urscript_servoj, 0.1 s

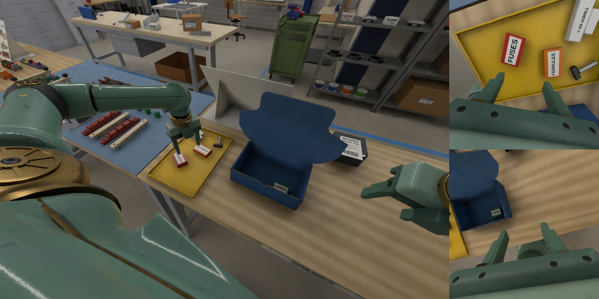R joints 108 43 -94 131 108 -94 -63, 407 -116 1121, 34 14 -93, 5 -99 -13, 60. L joints 62 78 -73 108 108 -94 -52, 390 423 954, -1 -1 -100, 94 -33 0, 71. Torso joints 388. Base. Head 36 48. Camera 113 47 1424, 54 40 -74, 59 -81 0
servoj([1.8805, 0.7447, -1.6441, 2.2805, 1.8913, -1.6417, -1.1066]) # right
rq_move(116) # right
servoj([1.0876, 1.3597, -1.2677, 1.8801, 1.8852, -1.6324, -0.9002]) # left
rq_move(90) # left
set_torso([0.388])
set_base([0.000, 0.000, 0.0000])
set_head([0.6335, 0.8302])

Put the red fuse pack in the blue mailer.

servoj([1.8803, 0.7450, -1.6444, 2.2795, 1.8912, -1.6420, -1.1076]) # right
servoj([1.0158, 1.4383, -1.2711, 1.8399, 1.8445, -1.5176, -1.1083]) # left
set_base([0.000, 0.000, 0.0002])
